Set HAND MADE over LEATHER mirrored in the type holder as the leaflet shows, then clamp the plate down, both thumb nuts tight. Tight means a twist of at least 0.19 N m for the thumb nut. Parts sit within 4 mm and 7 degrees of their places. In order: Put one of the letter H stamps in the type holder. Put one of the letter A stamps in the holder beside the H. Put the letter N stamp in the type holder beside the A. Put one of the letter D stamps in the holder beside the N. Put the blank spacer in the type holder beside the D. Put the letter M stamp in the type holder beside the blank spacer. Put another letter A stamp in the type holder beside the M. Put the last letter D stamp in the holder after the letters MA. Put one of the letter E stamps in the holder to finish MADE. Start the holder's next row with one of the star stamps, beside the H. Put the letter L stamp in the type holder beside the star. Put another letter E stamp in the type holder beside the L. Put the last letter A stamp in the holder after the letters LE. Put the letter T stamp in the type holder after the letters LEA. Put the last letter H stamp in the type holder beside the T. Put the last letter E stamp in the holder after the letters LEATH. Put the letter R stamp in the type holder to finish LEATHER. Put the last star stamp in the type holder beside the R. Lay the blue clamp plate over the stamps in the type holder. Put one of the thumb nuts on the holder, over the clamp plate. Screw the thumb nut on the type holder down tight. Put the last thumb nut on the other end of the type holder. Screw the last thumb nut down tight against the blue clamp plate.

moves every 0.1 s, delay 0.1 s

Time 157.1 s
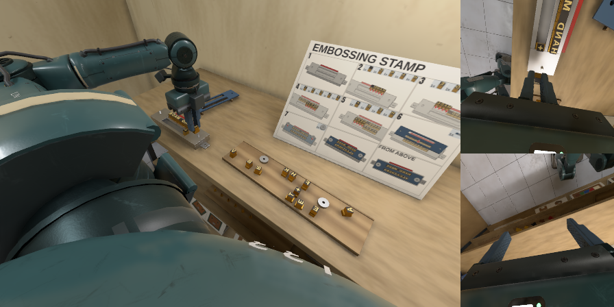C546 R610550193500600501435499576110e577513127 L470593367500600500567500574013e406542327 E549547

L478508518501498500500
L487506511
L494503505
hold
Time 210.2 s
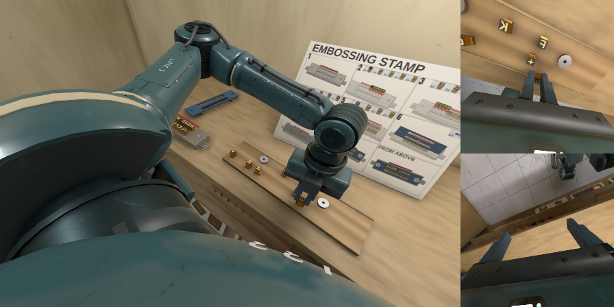C546 R610550193500600501434499576110e578514127 L543601308500600499583500445013e483534353 E549547

L490481508500495500500
L480488516500491500500
L470495525500487500500
L460499533500483500500
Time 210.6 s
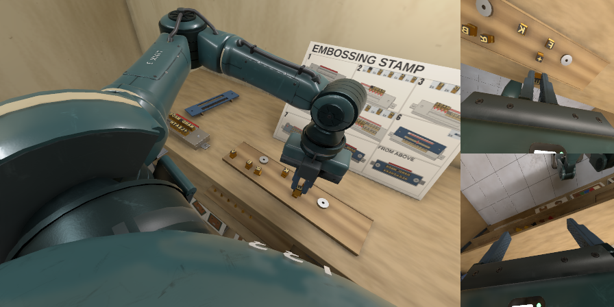C546 R610550193500600501434499576110e577514127 L539594311500600499586499449013e475530354 E549547

L454500538500480501500
L450500541500479501500
L449500542500478501500
L449500541500478501500
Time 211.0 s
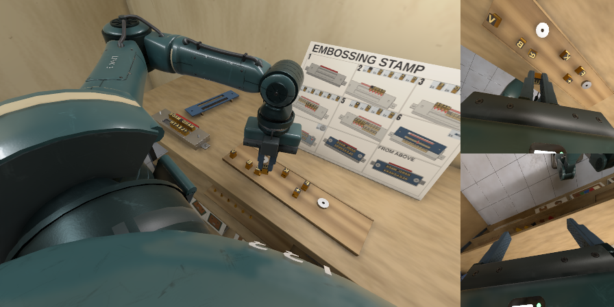C546 R610550193500600501434499576110e577514127 L519593328500600499598499478013e447533353 E549547

L449501541500478500500
L448501542501478500500
L448500542501478501500
L449500541500478501500e465509470
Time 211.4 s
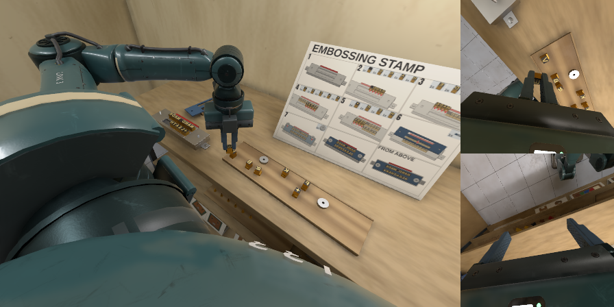C546 R610550193500600501434499576110e577514127 L496593346501600499599499511013e421538340 E549547

L449500541500478501500e472510472
L448500541500478501500e478510476
L449500541500478501500
L449501541500478501500
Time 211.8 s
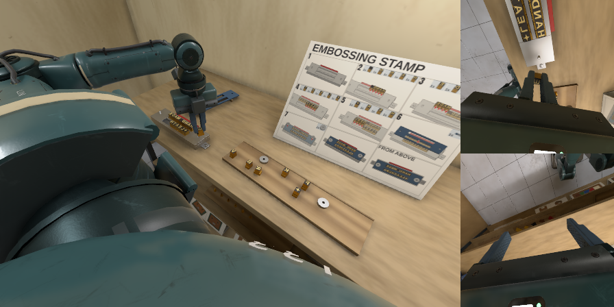C546 R610550193500600501435499576110e578513127 L474593364501600499590500543013e408542328 E549547

L451502540500479501500
L457505535501482501500
L465508529501485501500e499503498
L476508520501490501500
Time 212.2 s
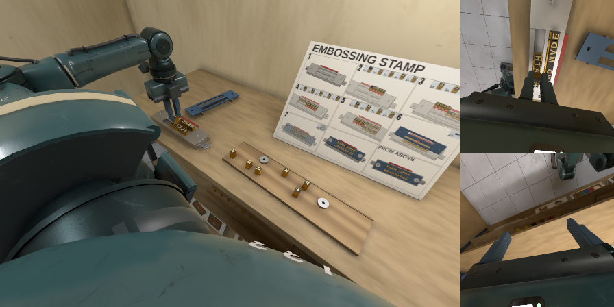C546 R610550193500600501434499576110e578514127 L453594380501600499573501569013e404542324 E549547

L486506512501494500500
L494504506500497500500
hold
hold
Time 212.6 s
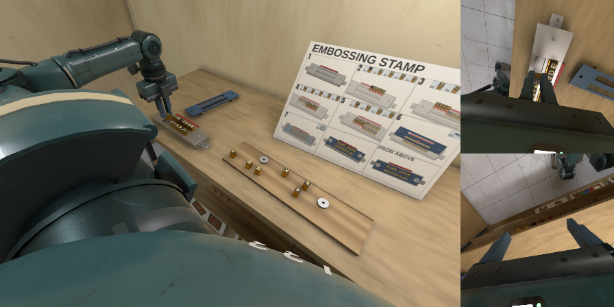C546 R610550193500600501434499576110e578514127 L445597386500600499564500576013e404543324 E549547

hold
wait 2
L501501500
L501503500
L500505499
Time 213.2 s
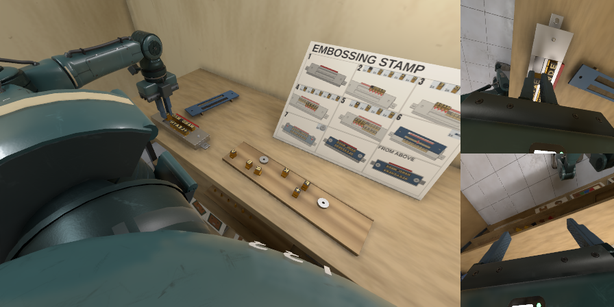C546 R610550193500600501434499576110e578514127 L446597387500600499565501576013e404543324 E549547

L500506500
L500506500
L500505500
L500505500
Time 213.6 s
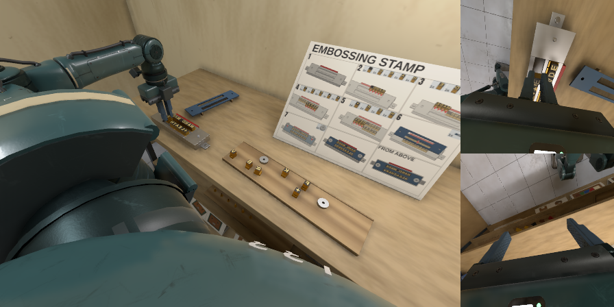C546 R610550193500600501434499576110e578514127 L446600387500600499565501576013e404543324 E549547

L500505500
L500506500
L500505499
L501504499
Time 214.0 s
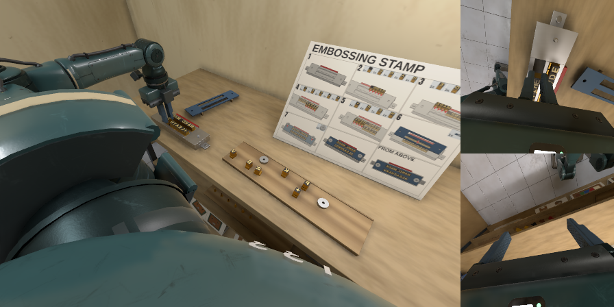C546 R610550193500600501434499576110e578514127 L446602386500600499565501576013e404543324 E549547

L502503498
L502502499
hold
hold
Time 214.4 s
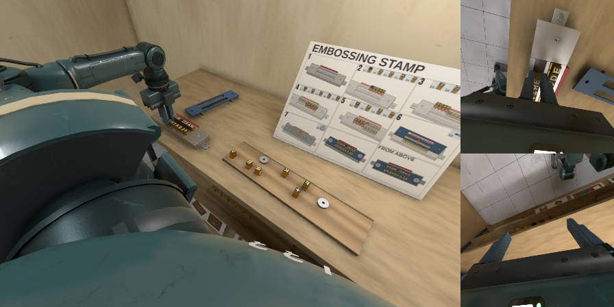C546 R610550193500600501434499576110e578514127 L446604386500600499565501576013e404543324 E549547

L501500500500500500510
L501500500500500500506
hold
hold
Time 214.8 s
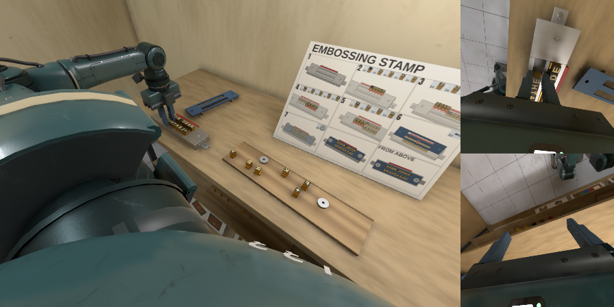C546 R610550193500600501434499576110e578514127 L446604386500600499565501576019e404543324 E549547

hold
L499494500
L500487499
L504484497500502500500
L508486494500504500500
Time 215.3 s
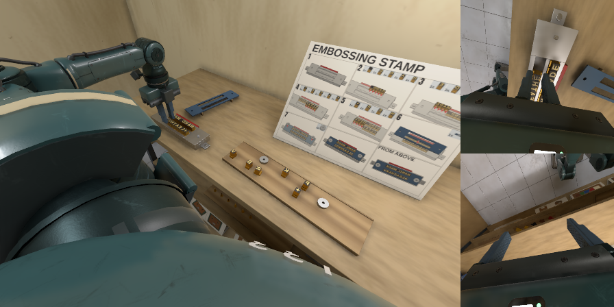C546 R610550193500600501434499576110e578514127 L447600386500600499565501576019e404543324 E549547

L516491489500509500500
L526496482500514500500
L537499475500520500500e503501504
L545499469500524500500e506501508
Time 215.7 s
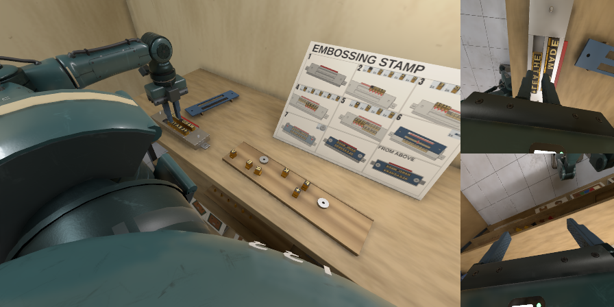C546 R610550193500600501434499576110e578514127 L453597381500600499574500567019e404542324 E549547

L550499465500527500500e510497513
L552500464500528499500e515495517
L553500464499529499500e520495522
L553500464499529499500
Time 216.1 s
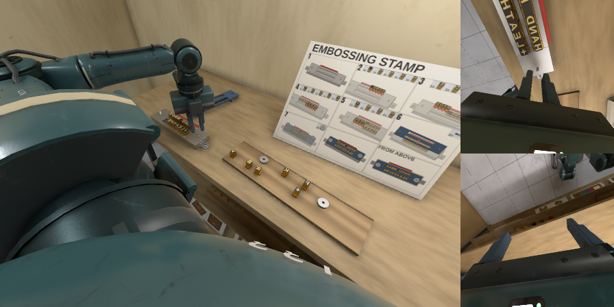C546 R610550193500600501435499576110e578514127 L477596365500600500596500529019e409541329 E549547

L553500463500529500500
L553500463500528500500
L552501464500528499500
L550502465499527499500e548490526
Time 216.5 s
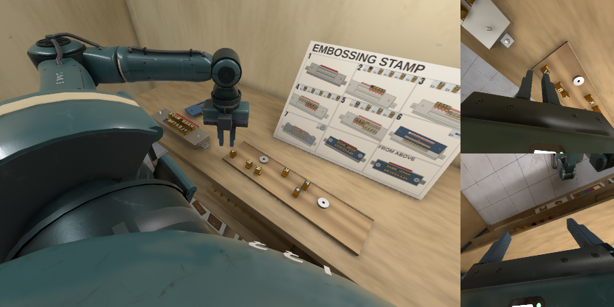C546 R610550193500600501434499576110e578514127 L500596348500600500599500485019e423538342 E549547

L543504470499523499500e547490521
L535507476500518500500
L524508484500513499500
L515506490500508499500
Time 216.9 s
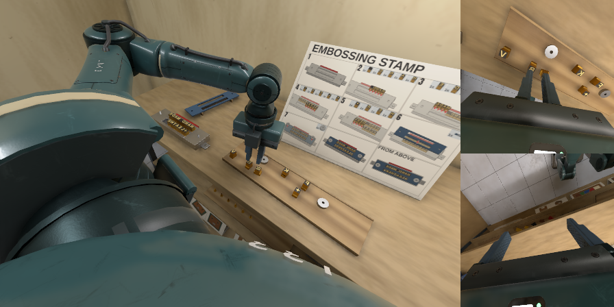C546 R610550193500600501435499576110e577514127 L517599336499600500589501454019e443534352 E549547

L507503495500504499500
hold
hold
hold
hold
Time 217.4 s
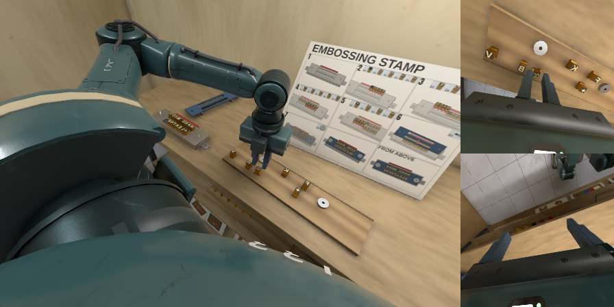C546 R610550193500600501434499576110e578514127 L520600334500600500586500450019e447535353 E549547

L500504501
L500508501
L500510501
L500509500
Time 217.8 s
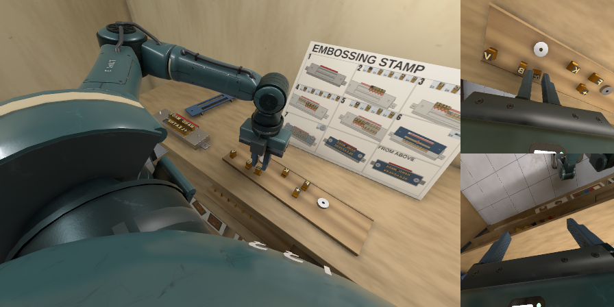C546 R610550193500600501434499576110e578514127 L520603334501600500586499450019e448535353 E549547

L500508500
L500506500
L500503500
L500501500
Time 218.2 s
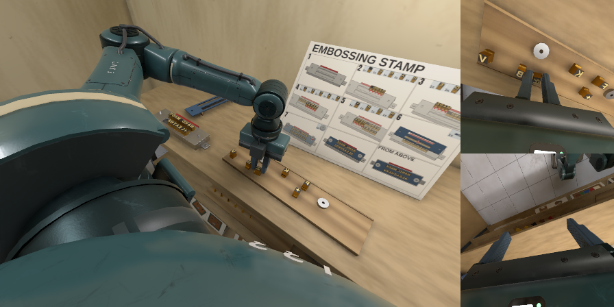C546 R610550193500600501434499576110e578514127 L520606335500600500586499450019e448536353 E549547

L500500500500500500481
hold
hold
hold
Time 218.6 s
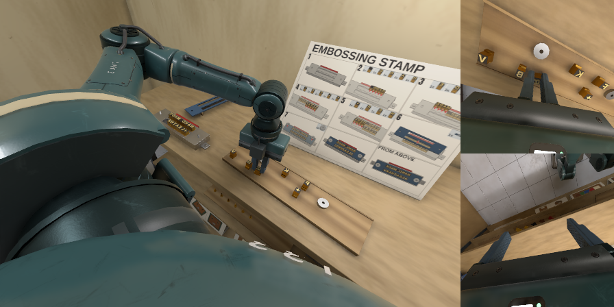C546 R610550193500600501434499576110e578514127 L520606335500600500586499450013e448536353 E549547

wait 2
L500495500
L500488500
L500481500
L499478501
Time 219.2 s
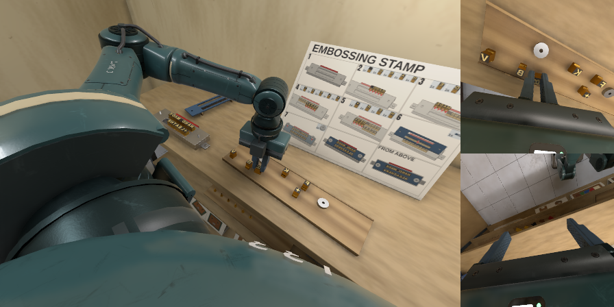C546 R610550193500600501434499576110e578514127 L520603334501600500586499450013e448536353 E549547

L496478503500497500500
L489481507500494501500
L479489515500489501500
L469496522500484500500
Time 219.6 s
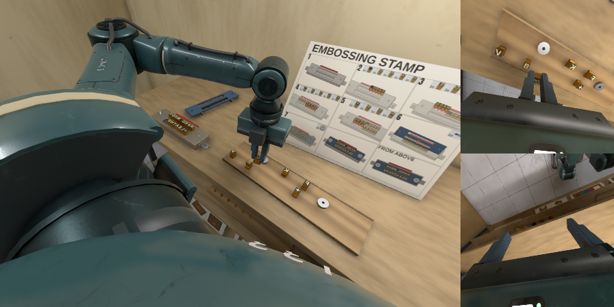C546 R610550193500600501434499576110e577514127 L518594336500600500589500454013e444534352 E549547

L459499529500479500500
L451500534500475500500
L448500536500473501500
L447500537500472501500
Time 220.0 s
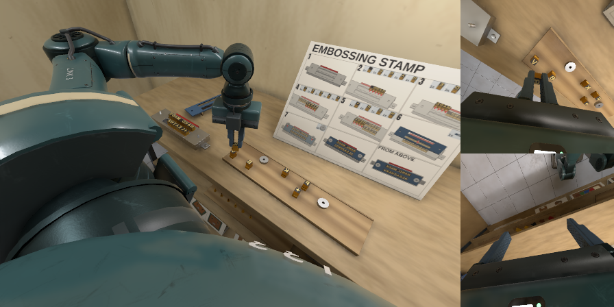C546 R610550193500600501434499576110e578514127 L501593348501600500598499482013e425537344 E549547

L447500537500472501500e467510471
L447501537500473501500e474511474
L447500537500473501500e478509477
L447500537500472501500e483505481
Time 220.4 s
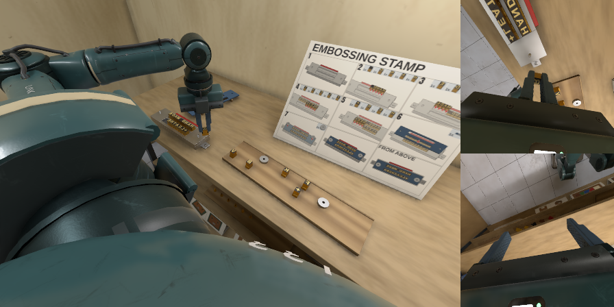C546 R610550193500600501435499576110e578514127 L478593364500600499597500524013e410541331 E549547

L448501537500473501500e489506486
L450502536501474501500
L456505531501477501500
L464508526501481501500
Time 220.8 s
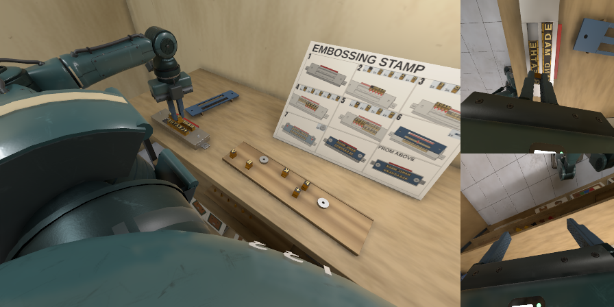C546 R610550193500600501435499576110e578514127 L455593380500600499580501561013e405544325 E549547

L476508519501487501500
L486507511500492500500
L494504505
hold
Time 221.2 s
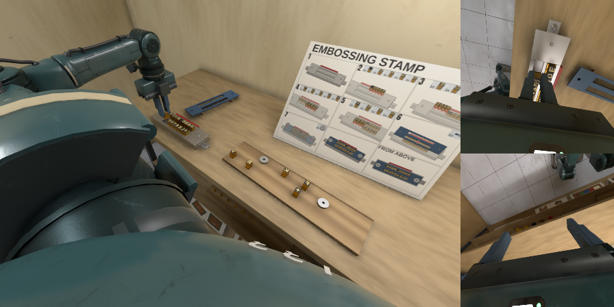C546 R610550193500600501434499576110e578514127 L443597388500600499565501576013e404543324 E549547

hold
hold
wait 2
L501502500
L501504501
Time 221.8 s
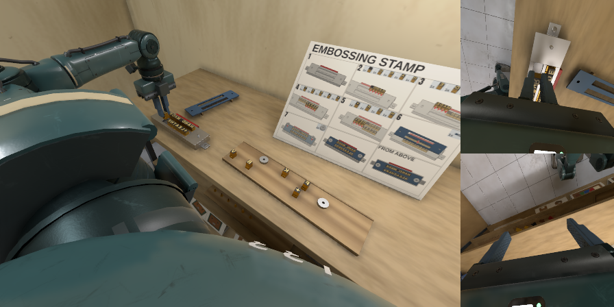C546 R610550193500600501434499576110e578514127 L443597389500600499564501577013e404543324 E549547

L500506501
L500506500
L500506499
L500505499
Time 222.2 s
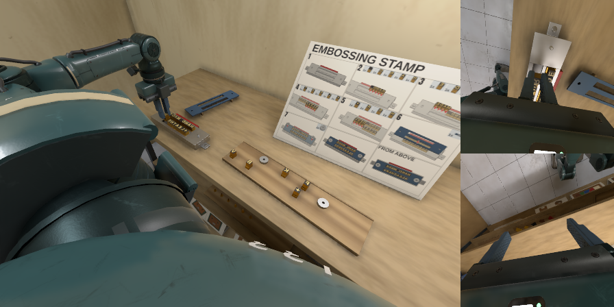C546 R610550193500600501434499576110e578514127 L443599389500600499564501577013e405543325 E549547

L500505500
L500505500
L500506500
L501505499
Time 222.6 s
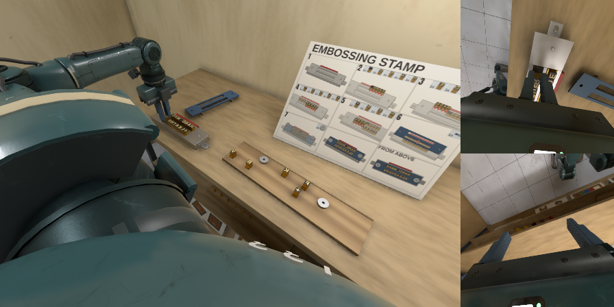C546 R610550193500600501434499576110e578514127 L443602389500600499564501577013e405543325 E549547

L502503499
L502501499
L501501499
L500501499500500500500
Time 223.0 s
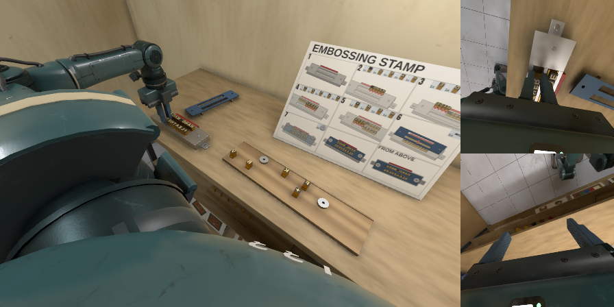C546 R610550193500600501434499576110e578514127 L443603388500600499564501577013e405543325 E549547

hold
hold
L501500500500500500510
L501500500500500500506
